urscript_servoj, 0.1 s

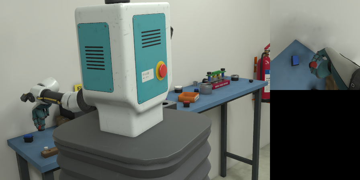R joints 42 -3 51 -14 -58 20, 665 -231 51, 0 0 -100, 97 -26 0, 18, tips 15 31 124, 24 64 125, 6 65 125, -9 41 57, -21 41 52. Torso joints 442. Base. Camera -483 611 535, 57 -79 -24, -82 -57 -6
servoj([0.7321, -0.0450, 0.8971, -0.2368, -1.0113, 0.3434])
rq_move(207)
set_thumb([0.015, 0.031, 0.124])
set_index([0.024, 0.064, 0.125])
set_middle([0.006, 0.065, 0.125])
set_ring([-0.009, 0.041, 0.057])
set_little([-0.021, 0.041, 0.052])
set_torso([0.442])
set_base([0.000, 0.000, 0.0000])

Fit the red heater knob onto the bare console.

servoj([0.7262, -0.0332, 1.0678, -0.2254, -1.1782, 0.3317])
rq_move(247)
set_thumb([0.017, 0.050, 0.117])
set_index([0.023, 0.054, 0.122])
set_middle([0.006, 0.055, 0.121])
set_ring([-0.010, 0.042, 0.056])
set_base([0.000, 0.000, 0.0001])
